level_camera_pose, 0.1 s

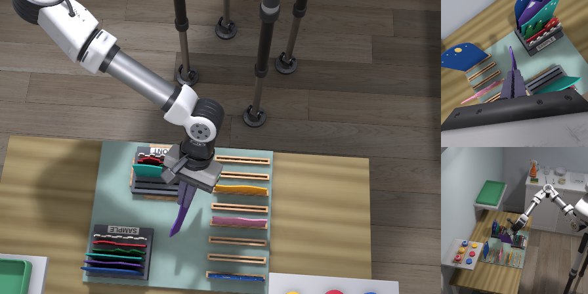R -80 1070 228, -21 85 -49, -91 1 41, 3. Base. Camera 1234, 0 95 31, 100 0 0
R480768307479585451409501541003 B500500500

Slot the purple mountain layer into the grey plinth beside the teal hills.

R478768310468582453418500557000
